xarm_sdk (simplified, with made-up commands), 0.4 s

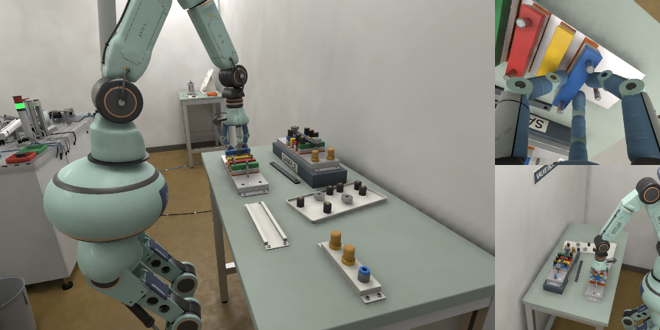R 324 101 75, -1 -4 -100, 0 100 -4, 22, tips 0 -21 146, 15 11 145, -14 10 145. Base. Camera 125 -886 390, 22 91 -35, 97 -25 -4
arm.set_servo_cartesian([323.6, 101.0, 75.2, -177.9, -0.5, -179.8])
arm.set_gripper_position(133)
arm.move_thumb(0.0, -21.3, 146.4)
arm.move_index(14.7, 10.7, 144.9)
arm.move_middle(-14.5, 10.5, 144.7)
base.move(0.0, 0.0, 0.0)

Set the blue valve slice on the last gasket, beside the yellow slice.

arm.set_servo_cartesian([323.6, 101.1, 66.5, -178.9, -1.2, -180.3])
arm.set_gripper_position(44)
arm.move_thumb(0.0, -14.0, 143.6)
arm.move_index(12.5, 6.1, 143.0)
arm.move_middle(-11.8, 6.0, 143.0)
base.move(0.0, -0.1, 0.0)
